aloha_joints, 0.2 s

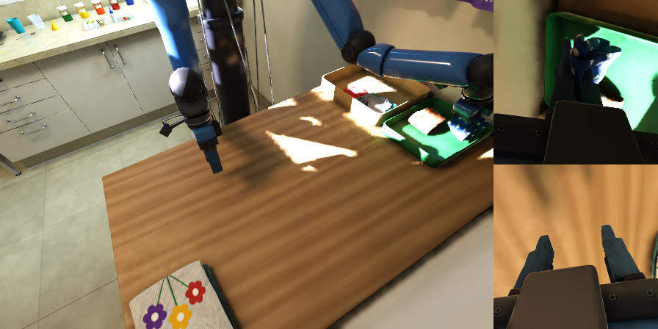R joints 10 -1 134 3 -115 -97, 435 -269 101, 31 0 -95, 95 -2 31, 60. L joints 13 43 62 -35 -95 -18, 653 473 105, -1 58 -82, 1 -82 -58, 11. Torso joints 624. Base. Camera 876 -327 601, -60 21 -77, 43 90 -8
[0.220, 0.743, 1.074, -0.606, -1.656, -0.313, 0.12, 0.183, -0.013, 2.332, 0.059, -2.007, -1.701, 0.63, 0.624, 0.000, 0.000, 0.000]

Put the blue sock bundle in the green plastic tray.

[0.218, 0.749, 1.025, -0.643, -1.629, -0.259, 0.06, 0.184, -0.013, 2.332, 0.059, -2.007, -1.702, 0.64, 0.624, 0.000, 0.000, 0.000]
